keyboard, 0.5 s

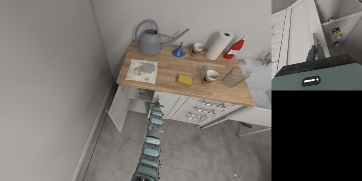R 200 935 446, 20 68 71, -96 0 27, 12. Base. Head 0 58. Camera 1665, 0 85 53, 100 0 0

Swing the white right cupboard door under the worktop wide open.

> d33 s103 q8 x12
